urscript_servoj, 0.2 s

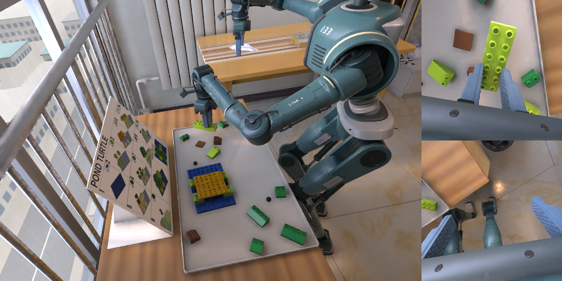R joints 96 52 -79 110 -81 103 -120, 420 -220 255, 0 0 -100, 0 -100 0, 110. L joints 60 22 -59 83 60 -103 39, 514 117 82, 0 0 -100, -20 -98 0, 25. Torso joints 342. Base. Camera 286 943 700, 20 -74 -64, -98 -19 -8
servoj([1.6755, 0.9067, -1.3844, 1.9218, -1.4141, 1.7991, -2.1021]) # right
rq_move(0) # right
servoj([1.0521, 0.3892, -1.0301, 1.4552, 1.0397, -1.8019, 0.6720]) # left
rq_move(198) # left
set_torso([0.342])
set_base([0.000, 0.000, 0.0000])

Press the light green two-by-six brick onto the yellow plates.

servoj([1.0482, 0.5293, -1.0038, 1.5513, 1.1034, -1.8230, 0.4702]) # left
rq_move(254) # left
